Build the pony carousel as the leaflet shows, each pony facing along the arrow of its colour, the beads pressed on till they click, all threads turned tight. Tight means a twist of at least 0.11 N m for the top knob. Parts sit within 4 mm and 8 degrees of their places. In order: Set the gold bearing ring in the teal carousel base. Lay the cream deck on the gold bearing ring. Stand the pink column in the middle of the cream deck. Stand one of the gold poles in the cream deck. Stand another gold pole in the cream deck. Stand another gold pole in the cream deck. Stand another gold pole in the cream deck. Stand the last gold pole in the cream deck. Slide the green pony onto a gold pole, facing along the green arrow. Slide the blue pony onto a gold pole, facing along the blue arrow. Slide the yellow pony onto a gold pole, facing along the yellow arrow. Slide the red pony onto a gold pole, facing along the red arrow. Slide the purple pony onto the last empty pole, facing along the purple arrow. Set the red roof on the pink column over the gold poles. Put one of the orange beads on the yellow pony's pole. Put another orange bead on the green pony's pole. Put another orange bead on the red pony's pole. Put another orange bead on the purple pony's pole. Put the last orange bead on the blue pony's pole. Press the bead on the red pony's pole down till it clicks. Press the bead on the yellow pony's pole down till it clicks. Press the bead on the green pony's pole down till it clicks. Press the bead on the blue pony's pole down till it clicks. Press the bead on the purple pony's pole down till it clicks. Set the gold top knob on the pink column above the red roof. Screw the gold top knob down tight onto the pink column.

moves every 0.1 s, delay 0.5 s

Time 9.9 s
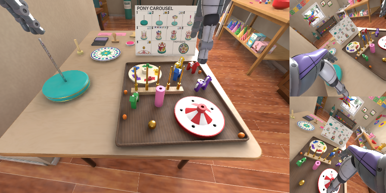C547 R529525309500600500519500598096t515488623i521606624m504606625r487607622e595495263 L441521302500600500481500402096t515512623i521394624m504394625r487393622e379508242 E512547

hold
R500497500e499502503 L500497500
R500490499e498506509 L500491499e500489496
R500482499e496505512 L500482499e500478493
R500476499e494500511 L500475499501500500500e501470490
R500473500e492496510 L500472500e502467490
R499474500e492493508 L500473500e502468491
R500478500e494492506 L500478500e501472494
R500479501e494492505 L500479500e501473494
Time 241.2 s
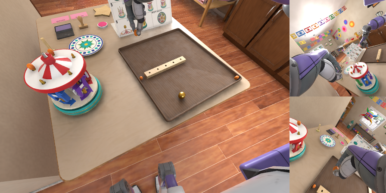C560 R493558349500600500440500580003t515534624i516560625m507545562r490544556e581519311 L400514250509587549484550415010t515466625i521440626m504441625r488440622e413518146 E482559

B501500549
B501500539
B500500528
B500500516
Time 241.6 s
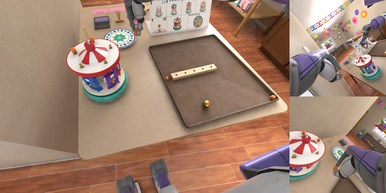C560 R493558349500600500440500580003t515534624i516560625m507545562r490544556e581519311 L400514250509587549484550415010t515466625i521440626m504441625r488440622e413518146 E482559

hold
hold
hold
hold
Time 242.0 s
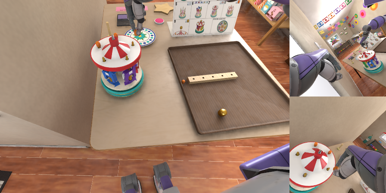C560 R493558349500600500440500580003t515534624i516560625m507545562r490544556e581519311 L400514250509587549484550415010t515466625i521440626m504441625r488440622e413518145 E482559

hold
R500508500 L504508508
R500515500 L508517518
R500512500 L512526528
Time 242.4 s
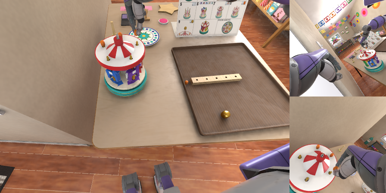C560 R493558349500600501440499580003t515534624i516560625m507545562r490544556e581519311 L400514250509587549484550415010t515466625i521440626m504441625r488440622e413518146 E482559

R500504500 L514531533
L517535538
L517537539
R500500500 L517537539
L517536538
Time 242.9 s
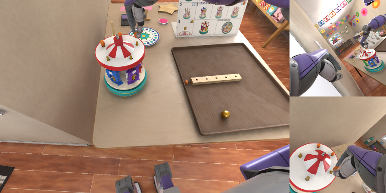C560 R493562349500600501440499580003t515534624i516560625m507545562r490544556e581521311 L402519255509587549484550415010t515466625i521440626m504441625r488440622e411517147 E482559

L515531534
L513526528e482484532
R500500500499500500500 L513524525e481499531
L513525526e477522531
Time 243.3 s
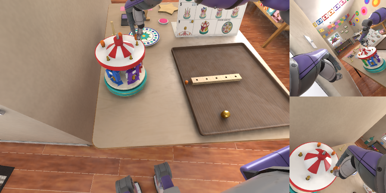C560 R493563349500600501440499580003t515534624i516560625m507545562r490544556e581521311 L408533271509587549484549414010t515466625i521440626m504441625r488440622e403512156 E482559

L513527529
L513530533
L515532536
L516534538
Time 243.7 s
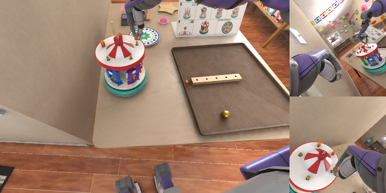C560 R493562349500600501440499580003t515534624i516560625m507545562r490544556e581521311 L414546284509587548484549414010t515466625i521440626m504441625r488440622e394507169 E482559

L515534537
L514531533
L510524525
L507516517
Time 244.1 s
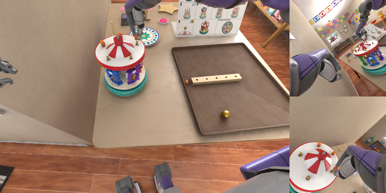C560 R493562349500600500440500580003t515534624i516560625m507545562r490544556e581521311 L420558297510587549484550415010t515466625i521440626m504441625r488440622e384523186 E482559

L503508508
hold
hold
L500500500
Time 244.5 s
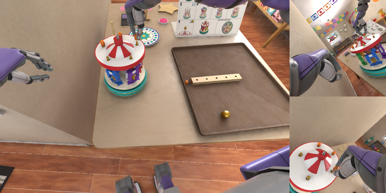C560 R493562349500600500440500580003t515534624i516560625m507545562r490544556e581521311 L426571311509587549485550415010t515466625i521440626m504441625r488440622e382538202 E482559

R500501500
R500503500
R500504500
R500504500
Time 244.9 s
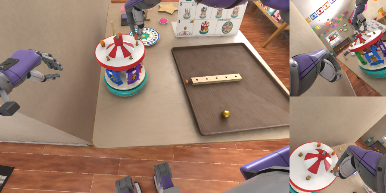C560 R493562349500600500440500580003t515534624i516560625m507545562r490544556e581521311 L427574315509587549485550415010t515466625i521440626m504441625r488440622e382540205 E482559

R500504500
R500504500
R500505500
R501506500
R501507500
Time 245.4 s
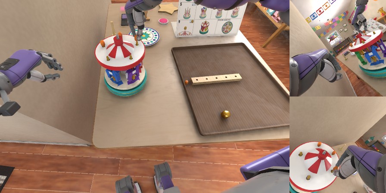C560 R493564349500600500440500580003t515534624i516560625m507545562r490544556e581522311 L427574315509587549485550415010t515466625i521440626m504441625r488440622e382540205 E482559

hold
hold
hold
R500499500t501506498i501494498
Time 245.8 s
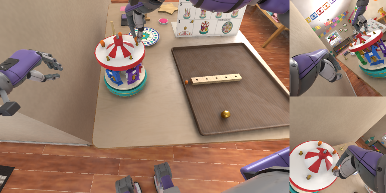C560 R493565349500600500440500580003t515534624i516560625m507545562r490544556e581523311 L427574315509587549485550415010t515466625i521440626m504441625r488440622e382540205 E482559

Rt500501500i500499500
Rt500499500i500501500
Rt500499500i500501500
Rt500498500i500502500
Rt500498500i500503500
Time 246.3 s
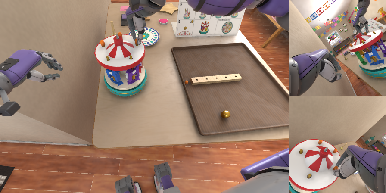C560 R493567349500600500440500580003t515534624i516560625m507545562r490544556e582523311 L427574315509587549485550415010t515466625i521440626m504441625r488440622e382540205 E482559

Rt500493500i500507500m500499503r500499503
Ri500505500m500499504r500497506
R500494500t500497500i499502500m500499508r500497507
R500484500t500496500i500503500m500499507r500498506
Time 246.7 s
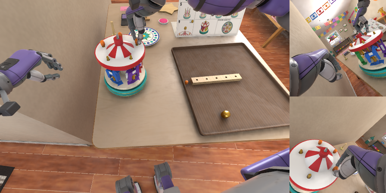C560 R493567349500600500440500580006t515532625i515562626m507545562r490544556e582523311 L427574315509587549485550415010t515466625i521440626m504441625r488440622e382540205 E482559

R505481499500502500500i500503500m499500505r500500504
R517491496501505500500m499501503
R530507493500508500500m500500502e525499487
R539522491500511500500m500500502r500500501
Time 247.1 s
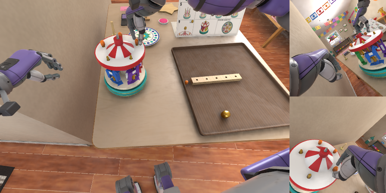C560 R493567349500600500440500580015t515526625i515568626m507544566r490541560e582523311 L427574315509587549485550415010t515466625i521440626m504441625r488440622e382540205 E482559

R542530491500512500500
R542535490499512500500
R540533491499511500500
R541535491500512499500
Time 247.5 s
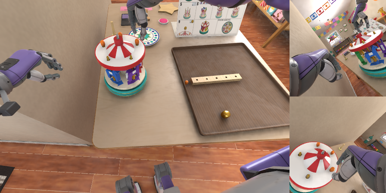C560 R498562348500600501444499583019t515523625i515571626m506543572r490541565e587521309 L427574315509587549485550415010t515466625i521440626m504441625r488440622e382540205 E482559

R542535490500512499500
R541534490500511500500
R542534491500511500500
R541533491500511500500
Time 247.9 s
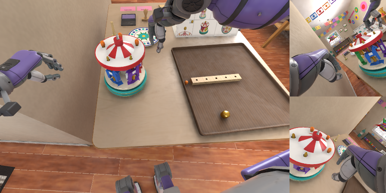C560 R515574345499600500459500591019t515523625i515571626m506543574r490540566e600527300 L427575315509587549485550415010t515466625i521440626m504441625r488440622e382540205 E482559

R539533491500511500500
R537532491500511500500
R530528493500509500500
R519524496500505499500
